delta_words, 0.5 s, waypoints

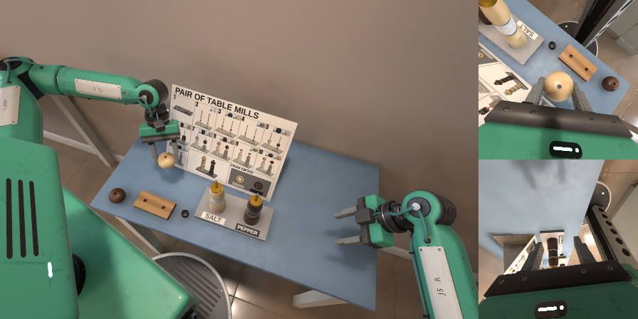R 291 624 193, -50 87 7, -15 0 -99, 60. L -204 663 420, 9 87 -49, -98 0 -18, 51. Base. Camera 806, 4 84 54, 100 -4 0

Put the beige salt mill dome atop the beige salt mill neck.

R right 0 tipaway 0 L right 128 up 88 near 67 tipaway 0 close 13 B500500500
